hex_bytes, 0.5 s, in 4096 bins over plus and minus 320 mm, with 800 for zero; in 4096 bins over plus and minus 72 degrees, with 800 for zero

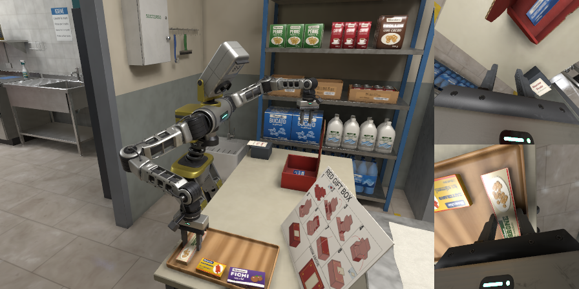R -89 680 776, 0 100 0, -93 0 36, 41. L 495 448 1496, 0 100 -1, -99 0 -17, 38. Base. Camera 700, 0 36 93, 100 0 0

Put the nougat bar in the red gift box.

6BA76761A800800800FD0800800800800800800A6B800800800
